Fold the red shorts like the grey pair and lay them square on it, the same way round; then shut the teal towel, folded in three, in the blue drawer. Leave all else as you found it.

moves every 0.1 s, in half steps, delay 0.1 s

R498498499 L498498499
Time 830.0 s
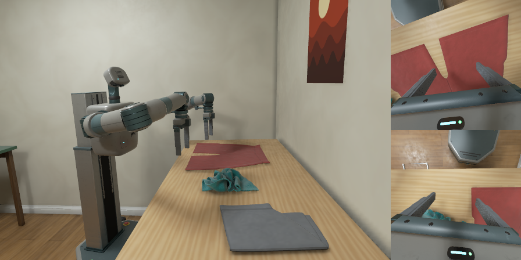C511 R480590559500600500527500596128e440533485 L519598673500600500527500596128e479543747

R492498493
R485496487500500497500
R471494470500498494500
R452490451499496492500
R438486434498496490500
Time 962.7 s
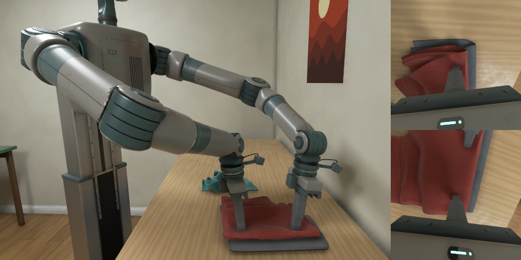C511 R530616423513599500502500400000e468519364 L570617422488599500502500400000e556515497

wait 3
R497500500 L497502500
hold
R498500499 L498500499
R501500496 L500500497
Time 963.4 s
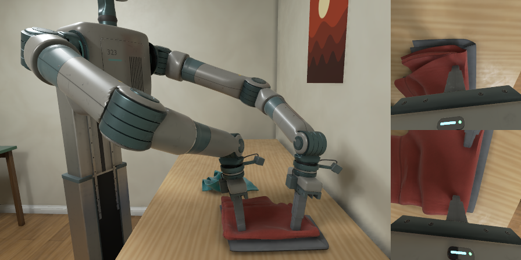C511 R530617423513599500502500400000e468519365 L570617422488599500502500400000e555515497

R504502493 L501500493
R506500487 L503502490
R506500484 L505500485
R508500481 L507502485
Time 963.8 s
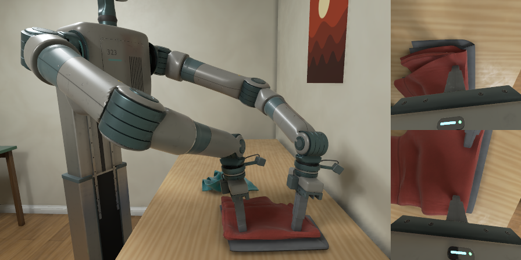C511 R530617422513599500502500400000e468519365 L571617421487599500502500400000e555515495

R508500481 L506500484
R508500481 L507502485
R507500482 L507502485
R507500485 L507502485
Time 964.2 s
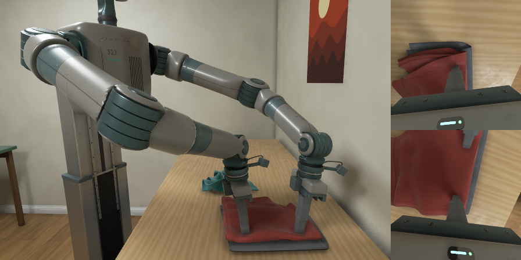C511 R532617419512599500502500400000e467519364 L572617418487599500502500400000e553516492

R506500487 L506500487
R505500491 L503500490
R502500494
hold
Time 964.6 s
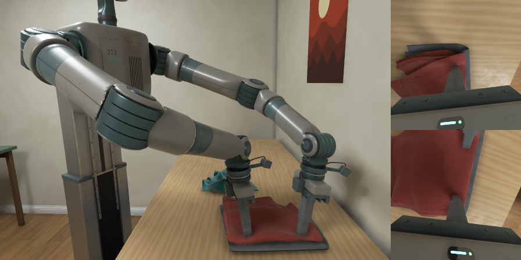C511 R533617417513599500502500400000e467518363 L573617416487599500502500400000e552516489

hold
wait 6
R497490500 L500490500
R499478502 L500478503
R498458506 L500458506498500499500
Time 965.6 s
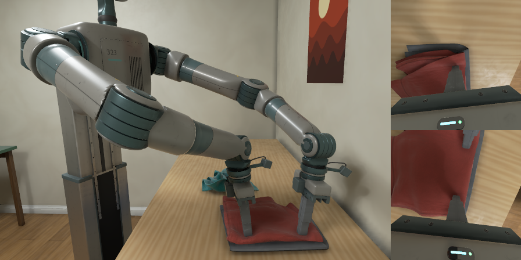C511 R533617417513599500502500400000e467518363 L573617416487599500502500400000e552516489

R495444512 L498444514
R492444522 L495442525
R487456534 L493452536
R485470551500500503500 L487468552
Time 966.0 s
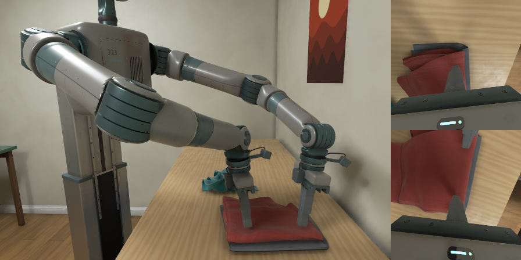C511 R533609418513599500502500400000e468514361 L573610418488599499502500400000e556511494

R482478567 L480480567500500500500e526478565
R482486574 L476486577e524482576
R480492572500500500500 L476490577
R481506565 L477504567
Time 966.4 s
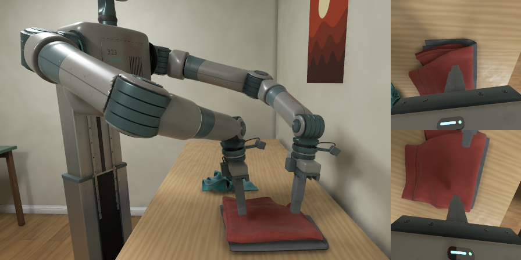C511 R531605428512599500502500400000e471513365 L571605428489599499502499400000e561507506

R483522554 L482520555
R485542542 L485540542
R488554532 L490554533
R490552523 L492554522
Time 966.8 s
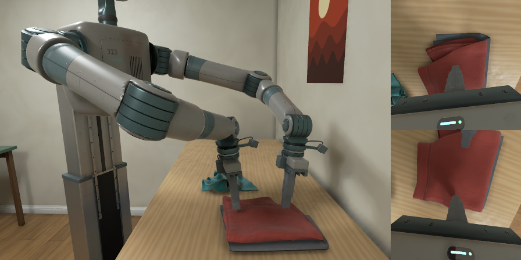C511 R528608438512599500502500400000e474517371 L568608438488599499502499400000e562508517

R494540513 L495542515
L496522507
R496510502
hold
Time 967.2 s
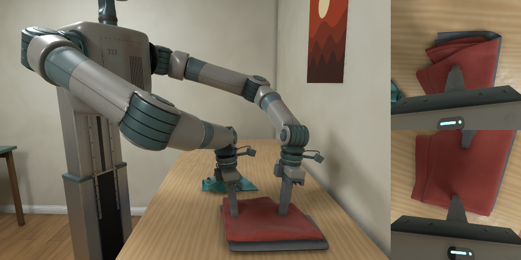C511 R527615442512599500501500400000e474522374 L567616441488599499502499400000e561513518

hold
hold
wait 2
L497500500
L498502499
